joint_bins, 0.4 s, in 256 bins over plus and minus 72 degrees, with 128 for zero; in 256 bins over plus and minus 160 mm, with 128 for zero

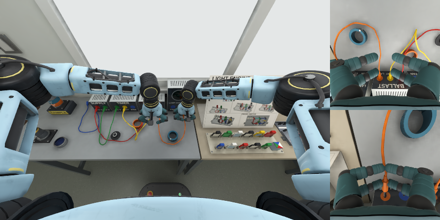R joints 96 28 -117 92 95 -65 -28, 483 -108 51, 0 1 -100, 1 100 1, 0, tips 19 -7 106, 19 7 106, -19 11 106, -19 -11 106. L joints 103 26 -110 106 97 -73 -13, 421 53 126, 0 0 -100, 0 100 0, 23, tips 19 20 109, 19 -20 109, -19 -20 109, -19 19 109. Torso joints 677. Base. Head 0 52. Camera 130 0 590, 61 0 -79, 0 -100 0

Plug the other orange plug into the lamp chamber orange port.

126 127 128 126 128 129 127 0 128 128 128 128 128 128 128 128 128 128 128 128 128 128 128 128 128 128 128 53 128 128 128 128 128 128 128 128 128 128 128 128 128 128 128 128 128 128
